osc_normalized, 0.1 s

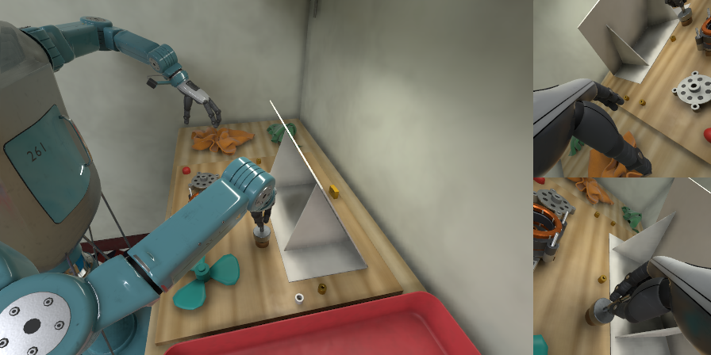R 558 -119 101, 1 2 -100, 49 87 2, 0, tips 15 40 124, 24 55 126, 6 54 125. L 427 312 170, 0 0 -100, -92 39 0, 94, tips 15 8 124, 24 -101 125, 6 -101 125. Base. Camera 482 -544 547, 16 79 -60, 98 -20 1

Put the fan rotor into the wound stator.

[0.001, 0.000, 0.011, 0.000, 0.000, 0.000, 1.00, 0.003, 0.009, -0.005, 0.001, -0.006, -0.004, 0.000, -0.008, -0.005, 0.000, 0.000, 0.000, 0.000, 0.000, 0.000, -0.95, 0.000, 0.000, 0.000, 0.000, 0.000, 0.000, 0.000, 0.000, 0.000, 0.000, 0.000, 0.000]
